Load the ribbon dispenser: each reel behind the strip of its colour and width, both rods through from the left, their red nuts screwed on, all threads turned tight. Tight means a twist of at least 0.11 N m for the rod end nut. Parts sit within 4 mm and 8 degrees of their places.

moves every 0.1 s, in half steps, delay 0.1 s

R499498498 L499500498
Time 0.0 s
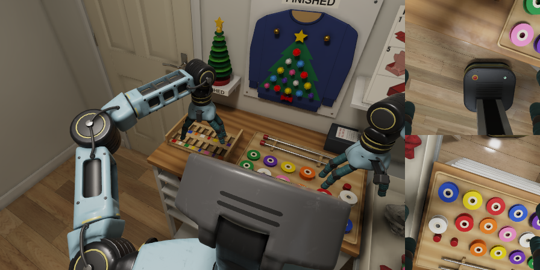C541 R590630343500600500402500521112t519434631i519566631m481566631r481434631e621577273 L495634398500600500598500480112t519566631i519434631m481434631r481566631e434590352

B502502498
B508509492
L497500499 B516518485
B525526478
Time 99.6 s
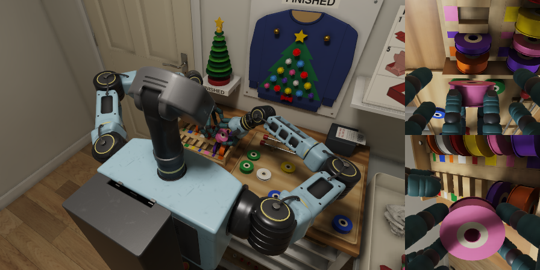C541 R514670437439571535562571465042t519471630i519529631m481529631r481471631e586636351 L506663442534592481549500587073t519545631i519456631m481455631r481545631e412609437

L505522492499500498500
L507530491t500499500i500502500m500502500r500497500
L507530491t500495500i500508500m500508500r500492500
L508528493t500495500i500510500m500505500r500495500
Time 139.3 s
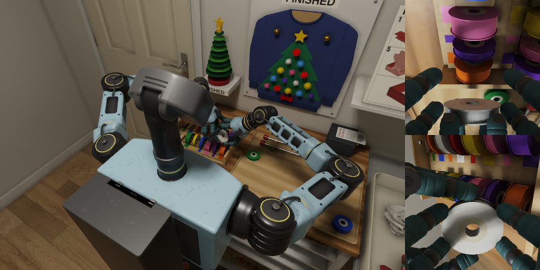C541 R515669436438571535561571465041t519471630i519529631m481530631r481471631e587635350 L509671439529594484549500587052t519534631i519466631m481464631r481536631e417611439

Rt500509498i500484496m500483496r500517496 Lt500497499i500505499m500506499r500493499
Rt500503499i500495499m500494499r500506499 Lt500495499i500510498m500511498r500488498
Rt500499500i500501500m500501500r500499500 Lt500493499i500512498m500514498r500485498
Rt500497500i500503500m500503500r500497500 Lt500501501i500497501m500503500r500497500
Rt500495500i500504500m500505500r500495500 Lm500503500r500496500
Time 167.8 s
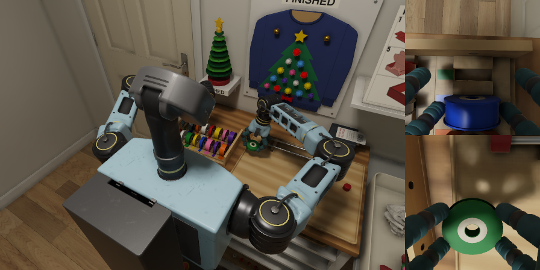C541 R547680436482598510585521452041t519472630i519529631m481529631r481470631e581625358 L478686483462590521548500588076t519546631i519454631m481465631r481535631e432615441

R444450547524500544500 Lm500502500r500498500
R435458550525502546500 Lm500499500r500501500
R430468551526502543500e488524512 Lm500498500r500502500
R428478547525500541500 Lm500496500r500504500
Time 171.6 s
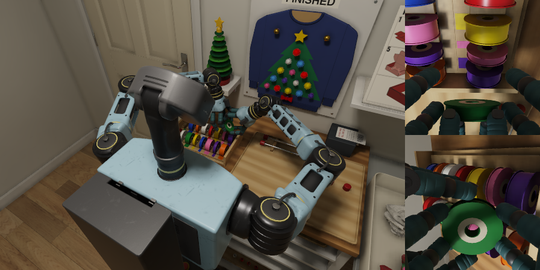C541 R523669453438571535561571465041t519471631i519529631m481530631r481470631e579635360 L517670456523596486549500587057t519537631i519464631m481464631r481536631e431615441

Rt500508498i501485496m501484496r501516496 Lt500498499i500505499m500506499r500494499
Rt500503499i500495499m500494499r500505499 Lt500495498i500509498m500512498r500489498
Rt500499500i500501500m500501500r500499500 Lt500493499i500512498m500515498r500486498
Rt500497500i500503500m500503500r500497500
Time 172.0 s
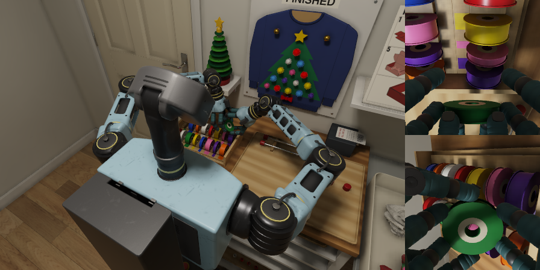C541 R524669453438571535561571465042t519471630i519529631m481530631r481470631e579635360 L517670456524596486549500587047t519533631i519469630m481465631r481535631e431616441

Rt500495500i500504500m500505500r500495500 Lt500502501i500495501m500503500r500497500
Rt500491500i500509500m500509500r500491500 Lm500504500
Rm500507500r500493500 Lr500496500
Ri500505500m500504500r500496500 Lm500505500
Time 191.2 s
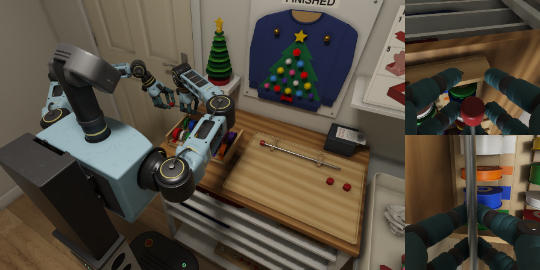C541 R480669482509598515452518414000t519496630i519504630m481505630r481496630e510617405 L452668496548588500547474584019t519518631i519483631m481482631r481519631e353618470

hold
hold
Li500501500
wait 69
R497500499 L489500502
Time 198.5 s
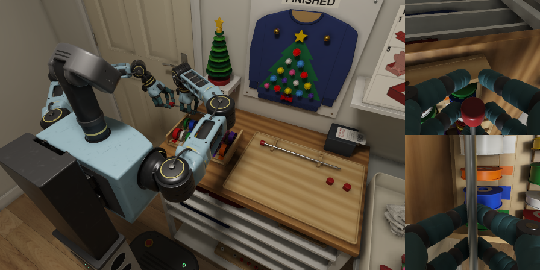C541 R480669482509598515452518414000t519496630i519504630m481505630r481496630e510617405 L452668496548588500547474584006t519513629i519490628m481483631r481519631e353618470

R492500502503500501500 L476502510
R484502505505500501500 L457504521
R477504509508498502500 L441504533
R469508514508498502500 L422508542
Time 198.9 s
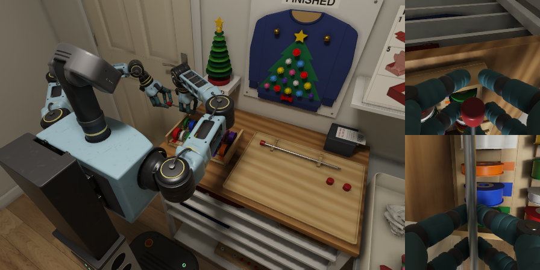C541 R478670483508598517452519414000t519496630i519504630m481505630r481496630e509617405 L447669499548588500547474584006t519513629i519490628m481483631r481519631e350619469

R464510517511498503500 L409510550
R460512519511498503500 L398510556
R458512520514496503500 L391510560
R458512520512496504500 L390512561
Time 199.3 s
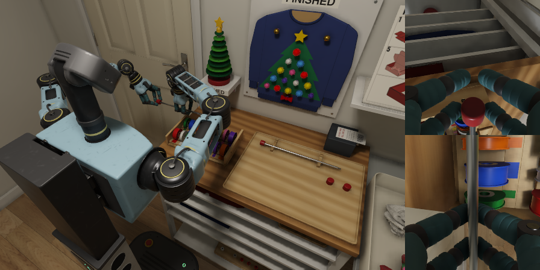C541 R472672486507597523453523415000t519495630i519506630m481505630r481496630e506619407 L432671508549587500547474584006t519513629i519490628m481483631r481519631e342621466

R457512521514496503500 L390512561
R458510523514498503500 L390512561
R457512521514498503500 L389512559e482502485
R457512521515498505500 L390510561e488502491
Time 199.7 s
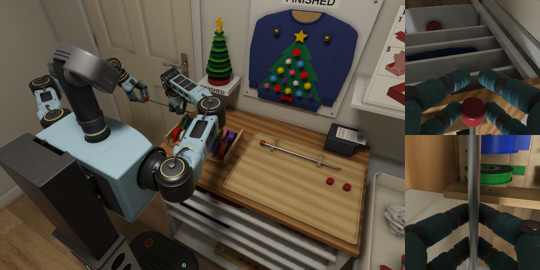C541 R464674492504595531454529416000t519495630i519506630m481505630r481496630e501621409 L410673520549587500547474584006t519513629i519490628m481483631r481519631e335623461

R458512520513498506500t500504499i500493497m500493497r500506498 L390512561e498498497
R466516518512498504500t500501500i500498499m500499499r500501500 L398516556e502504503
R473522514t500501499r500500499 L410522549
R485536506505498501500t500501499 L433536536
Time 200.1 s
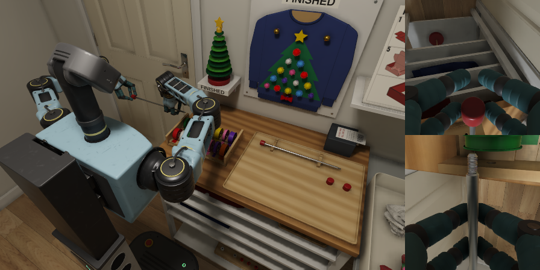C541 R458677495502593536454533418000t519494631i519507631m481506631r481495630e499622410 L394676530549587500547474584006t519513629i519490628m481483631r481519631e334623460

R493548500i500497498m500498498 L453548523
R499558498 L476558510
R500562496m500498499r500501499 L489560504
R501556497m500498499 L497554499
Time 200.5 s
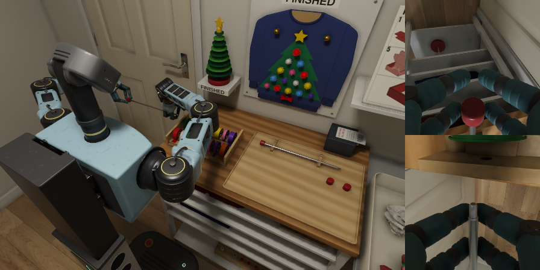C541 R456685496501593538454534418000t519493630i519507630m481507630r481494630e497626411 L387684534549587500547474584006t519513629i519490628m481483631r481519631e335625461

R500546496 L499544498
R502526496 L501526497
R501512495
hold
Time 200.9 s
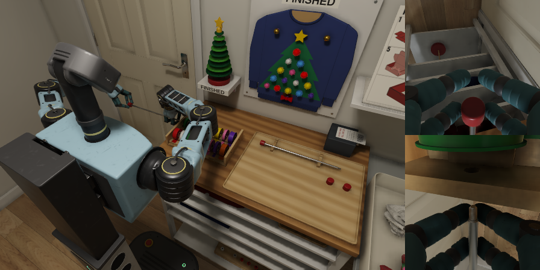C541 R456693496501593538454534418000t519493630i519507630m481507630r481494630e496630411 L386692534548588500547474584006t519513629i519490628m481483631r481519631e337628462

L500498496
R501498497
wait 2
Ri500496499r500502499
Rt500502499 L502496496
R502496499 L504496495
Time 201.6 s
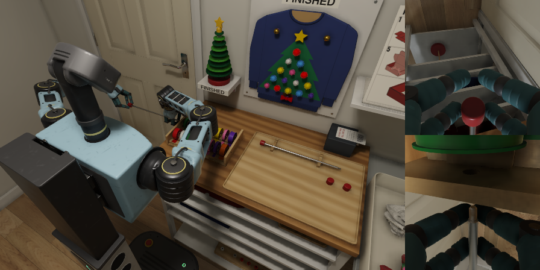C541 R456693496501593538454534418000t519493630i519507630m481507630r481494629e496630411 L386692534548588500547474584006t519513629i519490628m481483631r481519631e337628462

L506494494
L506496494
L508496493
L511496491
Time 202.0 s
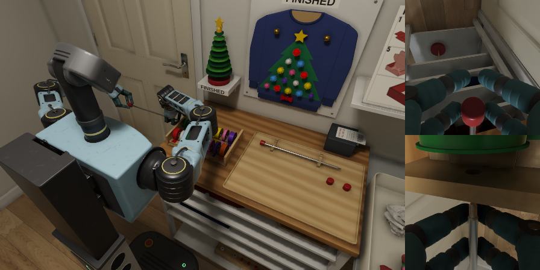C541 R456693496501593538454534418000t519494630i519507631m481507630r481494629e496630411 L387692534548588500547474584006t519513629i519490628m481483631r481519631e336628462

L513496490
L513496490
L513498490
L514498489
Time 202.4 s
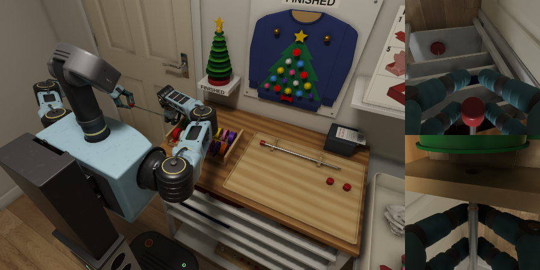C541 R456693496501593538454534418000t519494630i519507631m481507630r481494629e496630411 L389692533548588500547474584006t519513629i519490628m481483631r481519631e336628462

L513498490
L511498491
L509496492
L509496492
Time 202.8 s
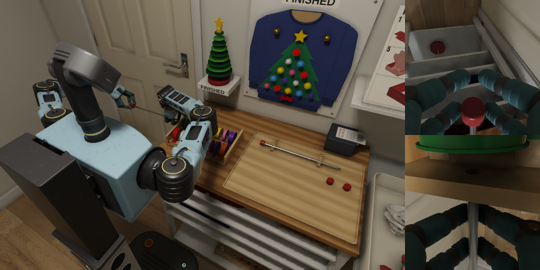C541 R456693496501593538454534418000t519494630i519507631m481507630r481494629e496630411 L391692532548588500547474584006t519513629i519490628m481483631r481519631e336628462

L508496493
L508498493
L508498493
L508498493
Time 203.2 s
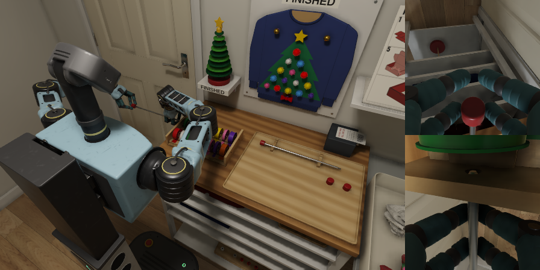C541 R456693496501593538454534418000t519494630i519507631m481507630r481494629e496630411 L392692531548588500547474584006t519513629i519490628m481483631r481519631e336628462

L508498493
L508496493
hold
hold
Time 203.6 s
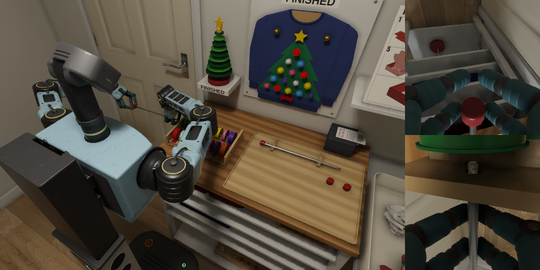C541 R456693496501593538454534418000t519494630i519507631m481507630r481494629e496630411 L393692530548588500547474584006t519513629i519490628m481483631r481519631e336628461

hold
Rm500497499
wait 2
R501496495i500497498
Rm500498499
hold
Ri500497499
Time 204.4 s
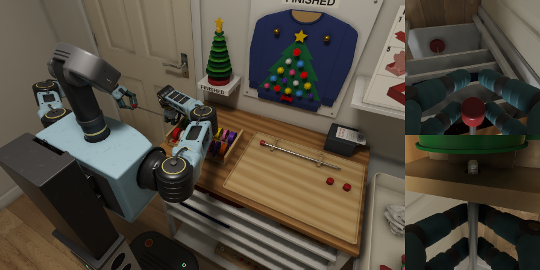C541 R456693496501593538454534418000t519494630i519507630m481507630r481494629e496630411 L393692530548588500547474584006t519513629i519490628m481483631r481519631e336627461

hold
hold
hold
R501498497
hold
hold
hold
hold
hold
hold
hold
hold
Ri500496499
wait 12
Rt500501500i500498499m500499500r500501500
Rt500495501i500503500m500505501r500495501
Rt500488501i500511500m500513501r500486502
Rt500486500i500514500m500515500r500484501
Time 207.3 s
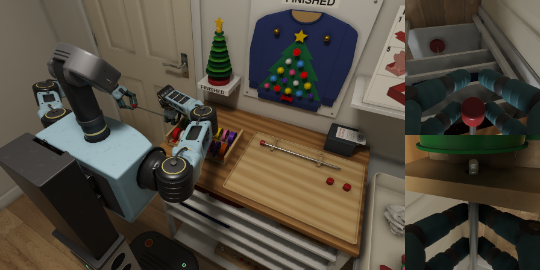C541 R456693496501593538454534418001t519491631i519508631m481509631r481491630e496630411 L393692530548588500547474584006t519513629i519490628m481483631r481519631e336627461

Rt500490500m500512500
Rm500506500r500494500
Rr500498500
hold
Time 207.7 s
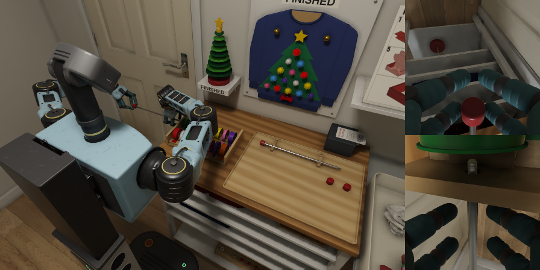C541 R456693496501593538454534418026t519479631i519521631m481522631r481478631e496630411 L393692530548588500547474584006t519513629i519490628m481483631r481519631e336627461

R501492497
R501478497m500499500r500501500
R501460497 L504498495
R502446496 L511498491
R504434495496500500500 L520500486
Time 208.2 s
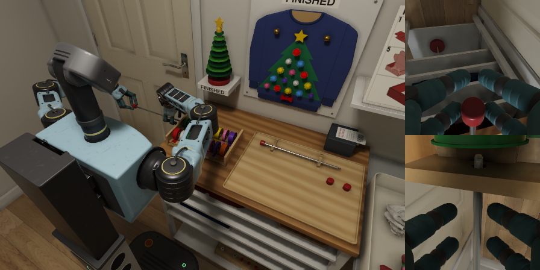C541 R456689496501593538454534418026t519479631i519521631m481521631r481478631e497629411 L394692530548588500547474584006t519513629i519490628m481483631r481519631e336627461

R509422492491500501500 L532498479
R521420485488500500500 L540498474
R544434472487502501500 L544498472
R567454460487502501500t500490500i500510500m500510500r500490500 L545498471
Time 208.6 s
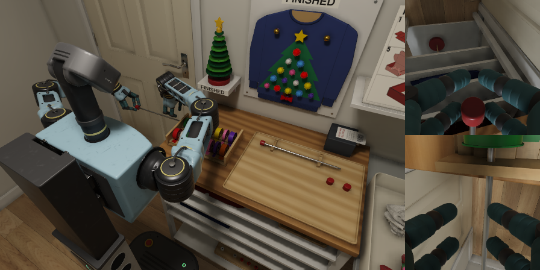C541 R459676495501594533454530416026t519479631i519521631m481521631r481479631e497623411 L399692527548588500547474584006t519513629i519490628m481483631r481519631e335627461

R582476451487502501500t500480500i500520500m500520500r500480500 L546498472
R589490449487500501500 L546498472
R589498447487500501500m500512500 L545498471
R589500447486502499500 L545498471e510494508
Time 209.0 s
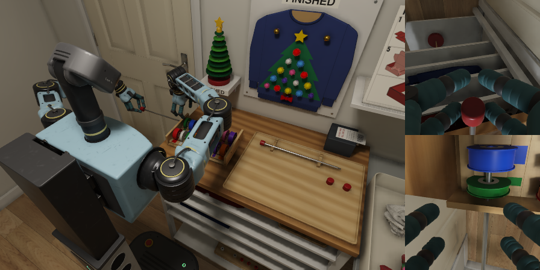C541 R474672486501597526453523415063t519460631i519539631m481539631r481461631e510620405 L408692522548588500547474584006t519513629i519490628m481483631r481519631e336627462

R591500446484502500500 L544498472e512492509
R591500446486502499500 L544498472
R591502446487500501500 L545498471
R591502446487500501500 L546498472
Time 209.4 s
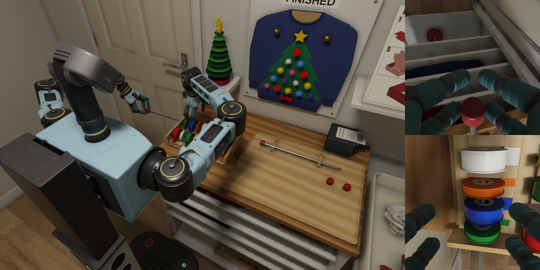C541 R487672479501598519452517414065t519459631i519541631m481541631r481459631e518620400 L414692519548588500547474584006t519513629i519490628m481483631r481519631e337626463

R591502446487500501500 L546496472
R589500447487502501500 L546496472
R589500447486502499500 L545496473
R590500448486502499500 L545498471
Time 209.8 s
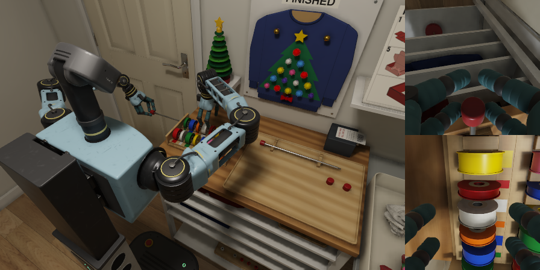C541 R504673469500599510452509413065t519459631i519541631m481541631r481459631e528620390 L423692514548588500547474584006t519513629i519490628m481483631r481519631e340626464

R590500448486500499500 L544498472
R584506450487500501500 L545498471
R574516456488500500500 L546498472
R557530463491502501500 L546498472
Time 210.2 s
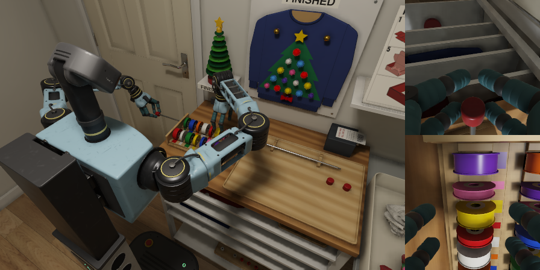C541 R517673461500600503452503412065t519459631i519541631m481541631r481459631e532620385 L430692510548588500547474584006t519513629i519490628m481483631r481519631e342626466

R538542477 L546498472
R520550486 L545498473
R508550493 L544498472
R502544496 L545496473
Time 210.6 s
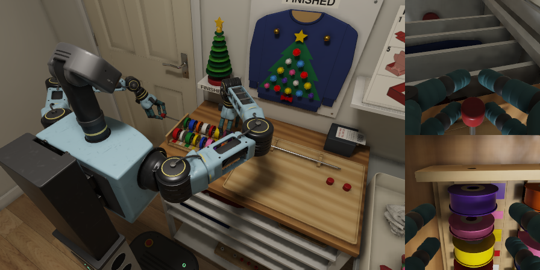C541 R523680458500600500451500413065t519459631i519541631m481541631r481459631e535623382 L438692506548588500547474584006t519513629i519490628m481483631r481518631e346626468

R501538497 L546496472e529492513
R501532497t500505500i500495500m500495500r500505500 L546496472
R501530497 L545496471
R499524498t500505500i500495500m500495500r500505500 L543496474
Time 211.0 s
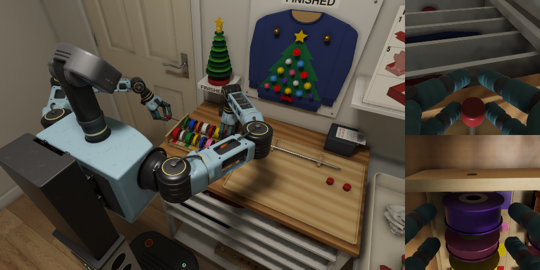C541 R524687458500600500451500413061t519461631i519539631m481539631r481461631e535626382 L445692501548588500547474584006t519513629i519490628m481483631r481518631e350625470

R498516497t500505500i500495500m500495500r500505500 L536496478
Rt500505500i500495500m500495500r500505500 L525496483
Rt500501500i500499500m500499500r500501500 L513498490
Rt500503500i500494500m500495500r500506500 L506498494
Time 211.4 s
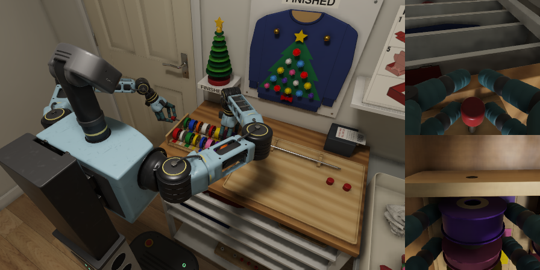C541 R524690458500600500451500413055t519465631i519536631m481535631r481464631e535628382 L451691498548588500547474584006t519513629i519490628m481483631r481518631e355625471

Rt500507499i500489499m500489499r500512499
Rt500509499i500485498m500486498r500515498
hold
hold
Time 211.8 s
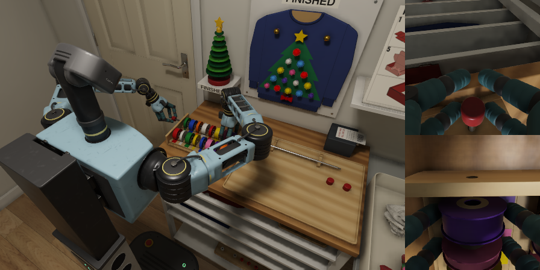C541 R524690458500600500451500413053t519466631i519535631m481534631r481465631e535628382 L451691498548588500547474584006t519513629i519490628m481483631r481518631e355625471

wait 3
L501498497
R499498498 L504498495
R501496497 L509498492
L511498491
L513498490
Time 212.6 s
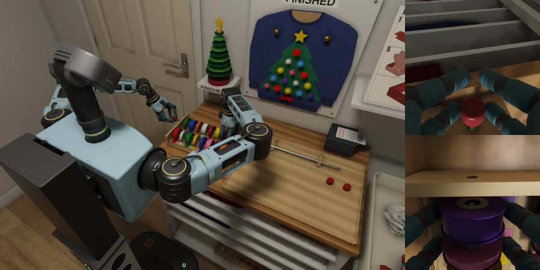C541 R524690458500600500451500413053t519466631i519535631m481534631r481465631e535628382 L452691497548588500547474584006t519513629i519490628m481483631r481518631e356625471

R498496497 L511498491
L513498490
L513498490
L513498490
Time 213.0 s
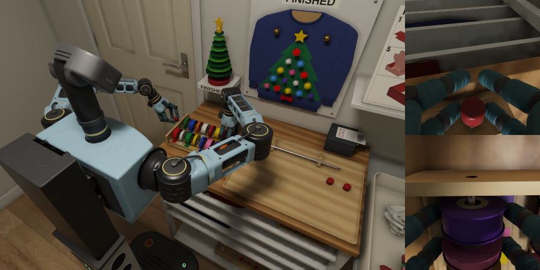C541 R524689457500600500451500413053t519466631i519535631m481534631r481465631e535628381 L455691496548588500547474584006t519513629i519490628m481483631r481518631e357625472

L511498491
L511498491
R499500498 L511498491
L511498491
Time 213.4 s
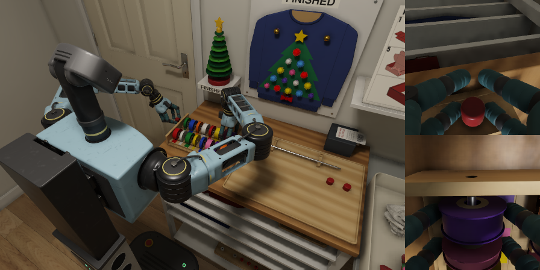C541 R524689457500600500451500413053t519466631i519535631m481534631r481465631e535627381 L457691495548588500547474584006t519513629i519490628m481483631r481518631e359625472

L509498492
hold
R501498497 L502498496
R501496497
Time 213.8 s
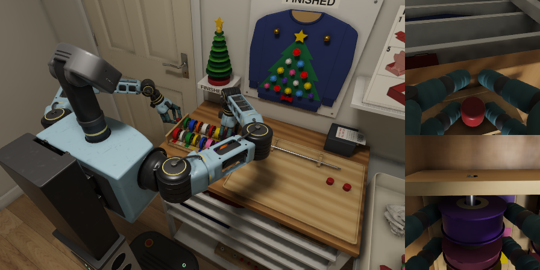C541 R523689458500600500451500413053t519466631i519535631m481534631r481465631e535628381 L458691494548588500547474584006t519513629i519490628m481483631r481518631e360625473

L504498495
R501494497
hold
hold
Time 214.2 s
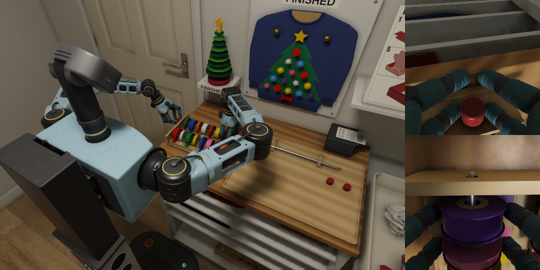C541 R524689457500600500451500413053t519466631i519535631m481534631r481465631e535627381 L459691494548588500547474584006t519513629i519490628m481483631r481518631e360625473

R499500498 L501498497
L502498496
R499502498 L504498495
L506498494
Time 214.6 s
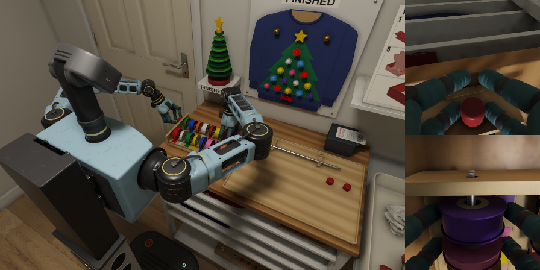C541 R524689458500600500451500413053t519466631i519535631m481534631r481465631e535627381 L459691494548588500547474584006t519513629i519490628m481483631r481518631e361625473

L508498493
hold
L506498494
hold
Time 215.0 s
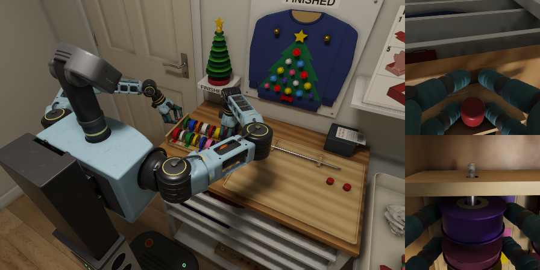C541 R524689458500600500451500413053t519466631i519535631m481534631r481465631e535628381 L460691493548588500547474584006t519513629i519490628m481483631r481518631e362625473

hold
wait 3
Lt500505502i500495502m500504499r500496499
Lt500518503i500481504m500489501r500510501
Lt500527502i500470503m500477500r500522500
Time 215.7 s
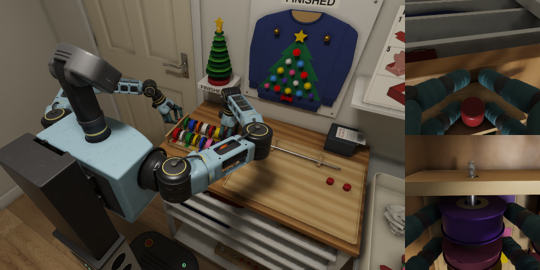C541 R524689458500600500451500413053t519466631i519535631m481534631r481465631e535628381 L460691493548588500547474584011t519515630i519488629m481482631r481519631e362625473

Lt500524500i500472501m500475500r500524500
L499498498
R499500498 Lt500506500m500491500r500508500
Lm500497500r500503500
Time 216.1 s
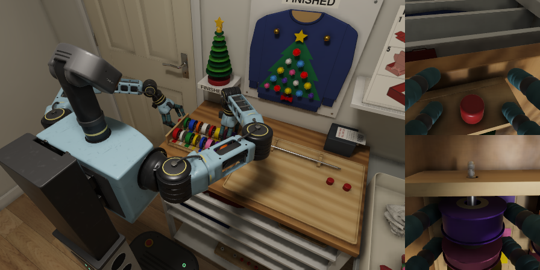C541 R524689458500600500451500413053t519466631i519535631m481534631r481465631e535628381 L460691493548588500547474584066t519542631i519460631m481459631r481541631e362625473

Rt500507499i500488498m500489498r500512498
Rt500503500i500495500m500495500r500505500
Rt500499500i500501500m500501500r500499500
Rt500497500i500503500m500503500r500497500
Rt500495500i500505500m500505500r500495500
Rt500494500i500505500m500506500r500494500
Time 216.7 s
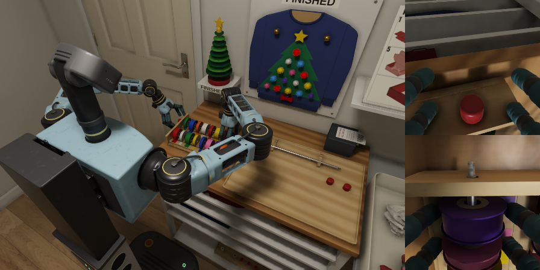C541 R524689458500600500451500413056t519464631i519537631m481536631r481463631e535628382 L460691493548588500547474584069t519543631i519458631m481457632r481543631e362625473

Rt500496500r500497500
Ri500502500m500502500
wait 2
L499498498
R498482497 L492484498
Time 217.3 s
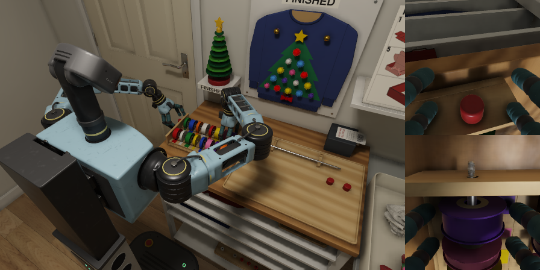C541 R524689458500600500451500413066t519459631i519541631m481541631r481459631e535628382 L460691493548588500547474584069t519543631i519458631m481457632r481543631e362625473

R500462496 L479464496
R500438496 L466444490497500502500
R502424496501500497500 L455432480491500505500
R523420488505500497500 L446420467485500509500e460470487
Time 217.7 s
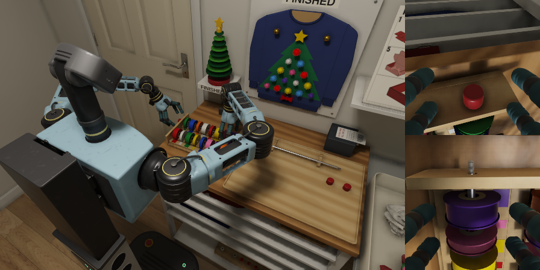C541 R524681457500600501451501413066t519459631i519541631m481541631r481459631e535624381 L456684492547588499547476585069t519543631i519458631m481457632r481543631e357622472

R552428478507500496500 L437410454478500511500t500497500i500504501m500503500r500497500e458466483
R582452465507500496500 L433406447475502513500t500489500i500512501m500511500r500488500
R603480457507502496500t500504500i500497500m500497500r500503500 L432406445474502515500t500489500i500512500
R615500455507502496500t500512500i500488500m500488500r500512500 L442418453478502513500t500488500i500512500m500511500r500488500
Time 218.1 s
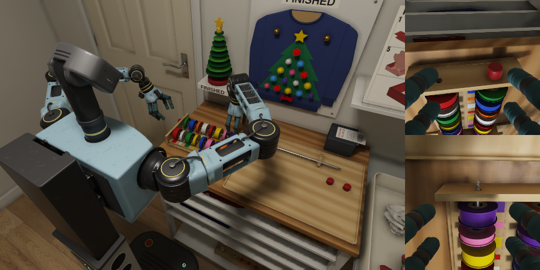C541 R533672454502600504451505413066t519459631i519541631m481541631r481459631e538621376 L446671485543590489548488587057t519536631i519464632m481463632r481537631e350618469

R618508453507502496500t500512500 L452434463481502511500t500499499i500502499m500502499r500498499
R618512453507500496500t500512500i500488500m500488500r500512500 L470458476t500495499i500507499m500508499r500492499
R618512453506500494500t500512500i500488500m500488500r500512500 L483478487t500495500i500505500m500506500r500495500
R618512453508502493500t500512500i500487500m500487500r500512500e511500461 L494492494497500502500t500495500m500505500
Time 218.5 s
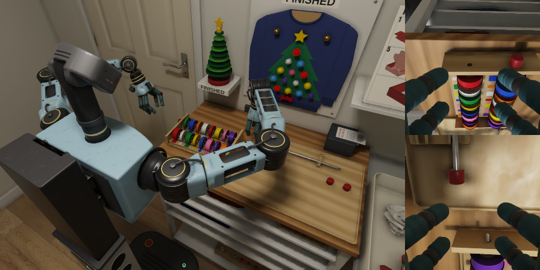C541 R553673446504600508451509414040t519473631i519529631m481529632r481471631e542622367 L439660479538591481549498587041t519529631i519472631m481471631r481528631e345615467

R617514451508502493500t500501499i500497499m500497499r500503499 Lt500499500i500503500r500498500
R612522454509502495500t500505499i500492498m500491498r500508498 L499498498t500495499i500508498m500508498r500492498
R604532456507500496500t500501500i500498500m500498500r500501500 Lt500499500i500500499m500501500r500499500
R586540465506500494500t500505500i500493499m500493499r500506499 Li500498500
